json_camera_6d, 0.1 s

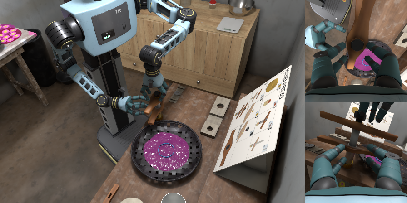R -36 23 1162, 96 11 -25, -27 49 -83, 49, tips 19 -33 131, 19 33 131, -19 33 131, -19 -33 131. L 11 -29 1078, 8 67 74, 97 12 -21, 45, tips 19 31 131, 19 -31 131, -19 -30 131, -19 30 131. Base. Camera 1745, -8 -69 -72
{"right": {"position": [-0.036, 0.023, 1.162], "rotation": [-0.028, -0.867, -0.498, -0.272, 0.486, -0.830], "gripper": 0.049, "thumb": [0.019, -0.033, 0.131], "index": [0.019, 0.033, 0.131], "middle": [-0.019, 0.033, 0.131], "ring": [-0.019, -0.033, 0.131]}, "left": {"position": [0.011, -0.029, 1.078], "rotation": [0.232, -0.730, 0.643, 0.970, 0.119, -0.214], "gripper": 0.045, "thumb": [0.019, 0.031, 0.131], "index": [0.019, -0.031, 0.131], "middle": [-0.019, -0.030, 0.131], "ring": [-0.019, 0.030, 0.131]}, "base": [0.000, 0.000, 0.000]}

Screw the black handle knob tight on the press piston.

{"right": {"position": [-0.050, 0.030, 1.144], "rotation": [0.012, -0.999, -0.045, -0.170, 0.043, -0.985], "gripper": 0.049, "thumb": [0.019, -0.033, 0.131], "index": [0.019, 0.033, 0.130], "middle": [-0.019, 0.033, 0.131], "ring": [-0.019, -0.033, 0.131]}, "left": {"position": [0.012, -0.029, 1.077], "rotation": [0.128, -0.738, 0.663, 0.989, 0.043, -0.142], "gripper": 0.046, "thumb": [0.019, 0.031, 0.131], "index": [0.019, -0.031, 0.131], "middle": [-0.019, -0.030, 0.131], "ring": [-0.019, 0.030, 0.131]}, "base": [0.000, 0.000, 0.000]}
